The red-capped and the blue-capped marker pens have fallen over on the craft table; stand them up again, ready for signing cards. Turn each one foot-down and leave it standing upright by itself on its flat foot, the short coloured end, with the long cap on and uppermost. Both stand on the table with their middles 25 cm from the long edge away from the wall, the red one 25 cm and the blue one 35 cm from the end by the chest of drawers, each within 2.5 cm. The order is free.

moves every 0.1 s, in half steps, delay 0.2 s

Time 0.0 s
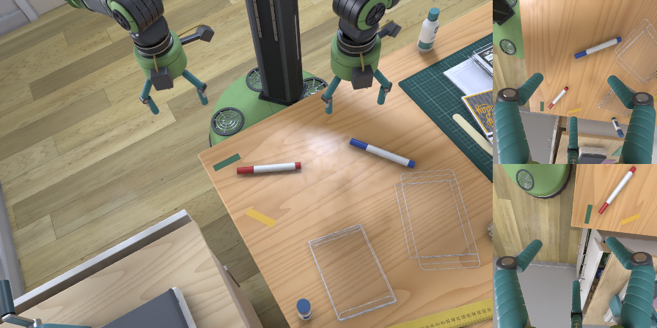C561 R439667383500600500592500460102e393627434 L524677381500600500592500460102e577623427

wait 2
L503506497499494502500
L508514495501486503500
L512526492502474505500
L516538487504464508500
L512552485505454510500e511580498
L504566482507448511500e504598489
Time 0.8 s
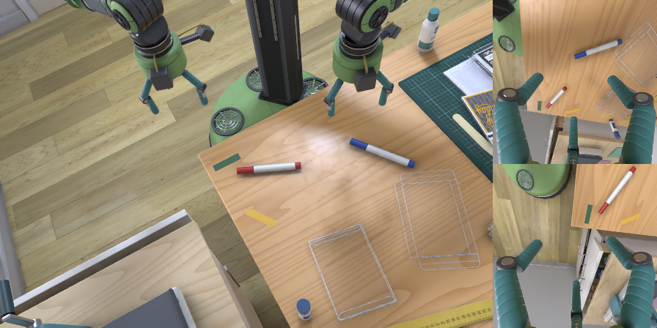C561 R439667384500600500592500460102e393627434 L525679380498600500595502468102e579628427

L490578481509444510500e497610484
L471588481512442509500e481620471
L450594479514442507500e463624461
L424594480516444504500e446624450
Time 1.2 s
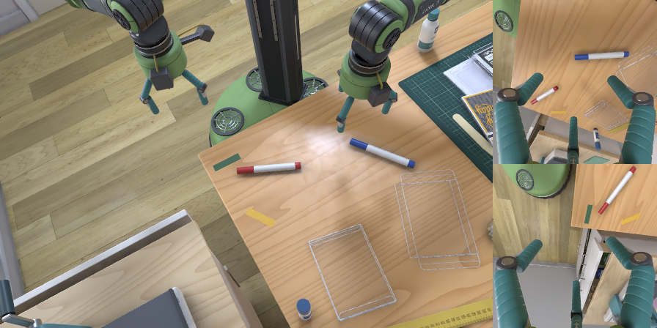C561 R439667384500600500592500460102e393627434 L526690378492600503600508496102e579644425

L401588480515450501500e425616438
L381578481512456496500e410602432
L368562483507462492500e397584427
L361546484502468488500e389564427
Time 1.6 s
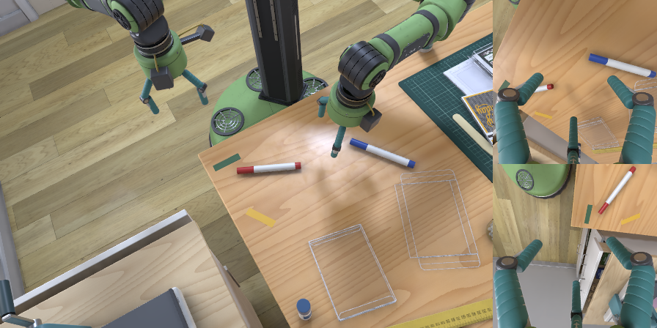C561 R439667383500600500592500460102e393627434 L515704375488599508596510526102e569663416

L362532487497472486500e385546430
L369518490492478486500e389530437
L381506492490482488500e396518446
L400498495487486489500e410506456
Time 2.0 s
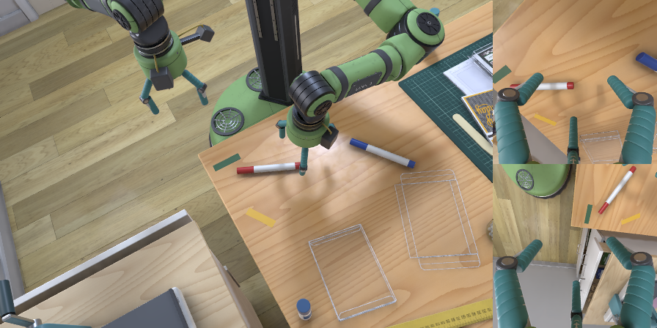C561 R439667383500600500592500460102e393627434 L494712372492599509590503543102e551672405

L419494495489488489500e425502466
L442494495490492492500e445496475
L465496498
L484498498496498499500
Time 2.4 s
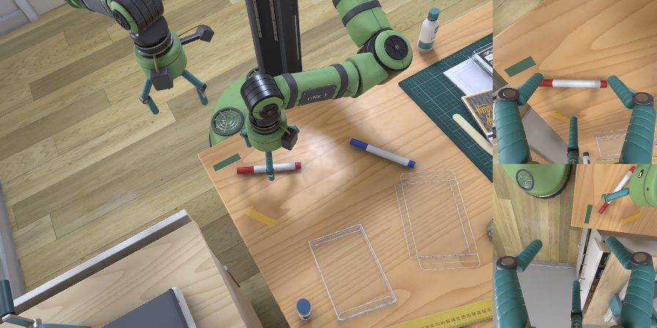C561 R439667383500600500592500460102e393627434 L478712371499600502587500550102e538673398

hold
hold
hold
L498520499500500500460e504498500
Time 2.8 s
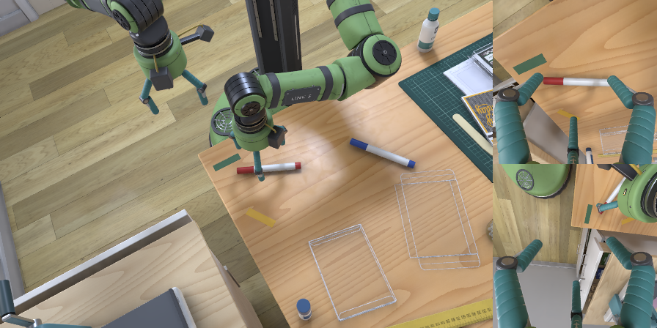C561 R439667383500600500592500460102e393627434 L475712370500600500586500551102e536673398

L496542499500500500460e506498500
L496556499500500500460e506502502
L496556499500500500463
L498544499
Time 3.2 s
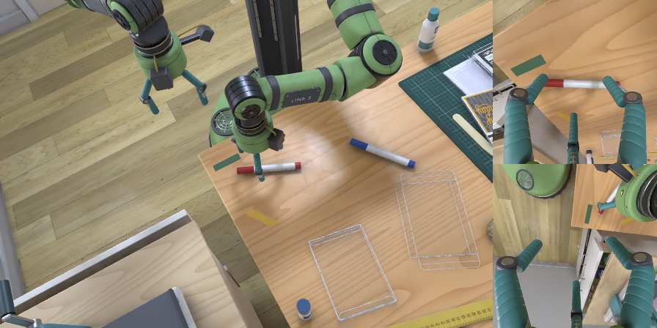C561 R439667383500600500592500460102e393627434 L474716370500600500586500551067e537673398

L500530500
L500518500
hold
hold
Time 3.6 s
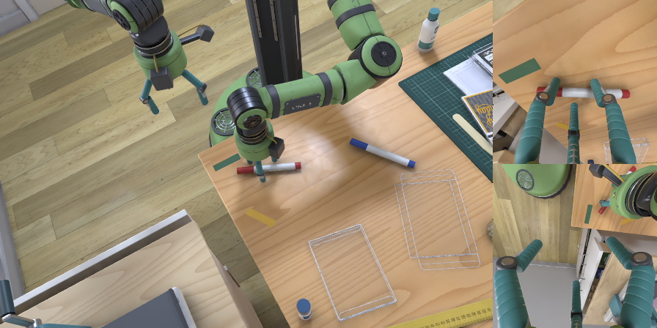C561 R439667383500600500592500460102e393627434 L474722370500600500586500551054e537674398

L500500500500500500468
hold
hold
hold
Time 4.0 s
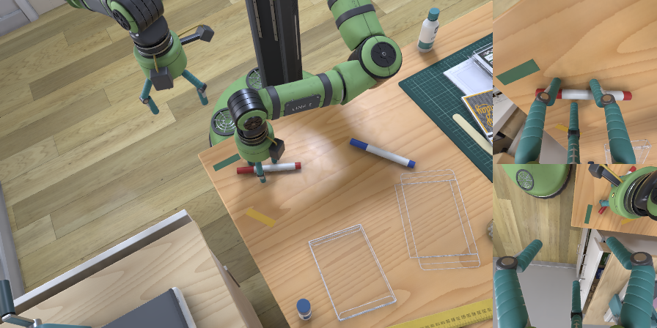C561 R439667383500600500592500460102e393627434 L474723370500600500586500551035e537675399

L500500500500500500495
hold
hold
L500490500500500504500
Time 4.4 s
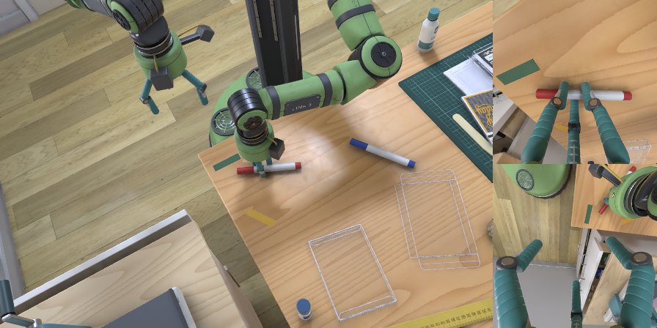C561 R439667383500600500592500460102e393627434 L474723370500600500586500551024e537675399

L498478499499500508500
L501460498499500519500
L502446494500500528500
L509440488501500537500
L515442482503502544500
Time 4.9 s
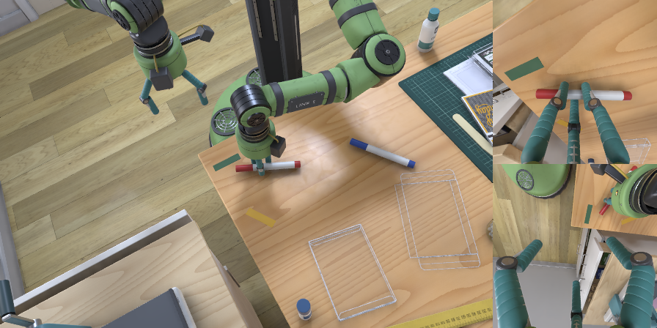C561 R439667383500600500592500460102e393627434 L474718370492600500586507551024e541673399

L522450474502502548500
L531456469503502550500
L540460462500502551500
L548462458500502551500
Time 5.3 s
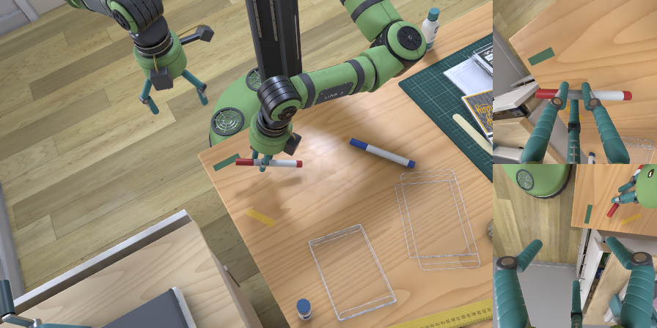C561 R439667383500600500592500460102e393627434 L477709367469595501582526551024e552670404

L554464458500502551500
L558466460501502549500
L560468465501502549500
L561470469501502549500
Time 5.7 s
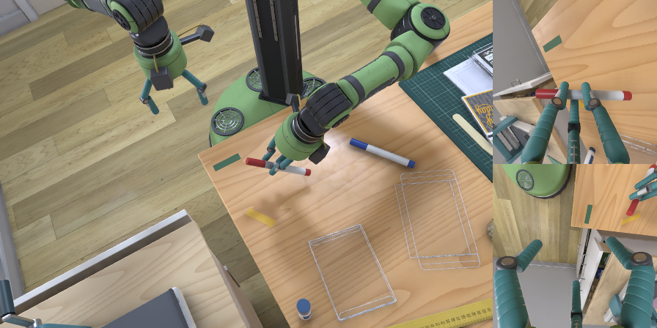C561 R439667383500600500592500460102e393627434 L485704361444583502572548550024e562667411

L562472476501502549500
L564474483501502549500
L566476490501502549500
L566478495501502549500
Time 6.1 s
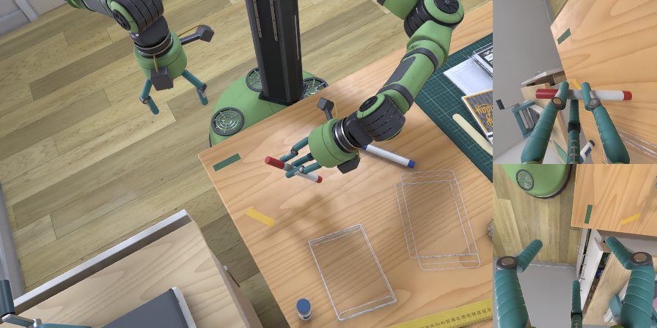C561 R439667383500600500592500460102e393627434 L494699357424565504558565550024e569666417

L568482502501502549500e517510530
L569486504500502551500
L567494508500502551500
L564504511500502551500
